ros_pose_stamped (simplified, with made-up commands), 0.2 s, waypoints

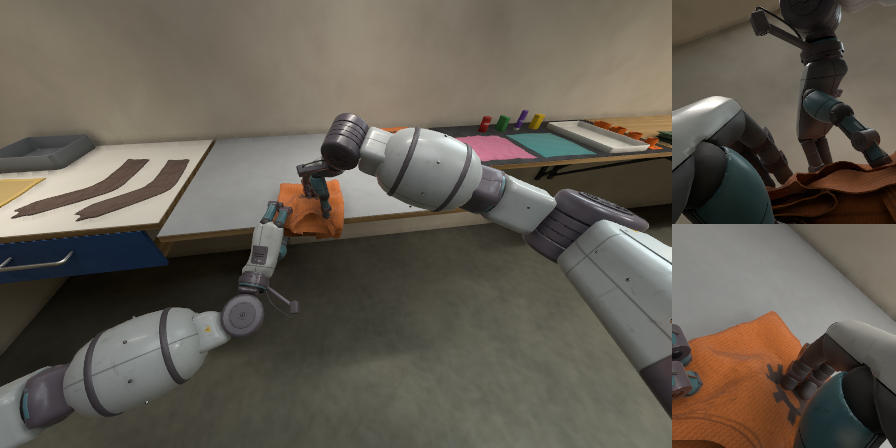R 807 -35 827, 2 0 -100, 94 34 2, 90, tips 21 4 154, 30 114 155, 6 114 154. L 738 58 820, 92 -27 -27, -26 8 -96, 40, tips 22 -28 153, 30 -87 155, 6 -88 154. Base. Head -8 42. Camera 263 -12 1227, 74 -11 -67, -14 -99 0
right_pose: {position: {x: 0.8071, y: -0.0347, z: 0.8271}, orientation: {x: 0.574, y: 0.819, z: 0.005, w: 0.009}}
right_gripper: {position: 0.0897}
right_thumb: {thumb_x: 0.0214, thumb_y: 0.0036, thumb_z: 0.1535}
right_index: {index_x: 0.0298, index_y: 0.1135, index_z: 0.1550}
right_middle: {middle_x: 0.0058, middle_y: 0.1140, middle_z: 0.1541}
left_pose: {position: {x: 0.7376, y: 0.0584, z: 0.8204}, orientation: {x: -0.478, y: 0.638, z: -0.484, w: 0.361}}
left_gripper: {position: 0.0398}
left_thumb: {thumb_x: 0.0217, thumb_y: -0.0277, thumb_z: 0.1532}
left_index: {index_x: 0.0296, index_y: -0.0874, index_z: 0.1546}
left_middle: {middle_x: 0.0057, middle_y: -0.0885, middle_z: 0.1543}
base: {forward: 0.0000, left: 0.0000, turn_left: 0.000}
head: {pan: -0.142, tilt: 0.733}

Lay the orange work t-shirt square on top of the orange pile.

right_pose: {position: {x: 0.8075, y: -0.0347, z: 0.8258}, orientation: {x: 0.580, y: 0.815, z: 0.005, w: 0.009}}
right_gripper: {position: 0.0887}
right_thumb: {thumb_x: 0.0218, thumb_y: 0.0043, thumb_z: 0.1536}
right_index: {index_x: 0.0299, index_y: 0.1130, index_z: 0.1550}
right_middle: {middle_x: 0.0058, middle_y: 0.1139, middle_z: 0.1540}
left_pose: {position: {x: 0.7378, y: 0.0582, z: 0.8207}, orientation: {x: -0.491, y: 0.659, z: -0.456, w: 0.342}}
left_gripper: {position: 0.0266}
left_thumb: {thumb_x: 0.0218, thumb_y: -0.0340, thumb_z: 0.1533}
left_index: {index_x: 0.0296, index_y: -0.0794, index_z: 0.1546}
left_middle: {middle_x: 0.0056, middle_y: -0.0800, middle_z: 0.1543}
base: {forward: 0.0006, left: 0.0000, turn_left: 0.000}
head: {pan: -0.143, tilt: 0.733}
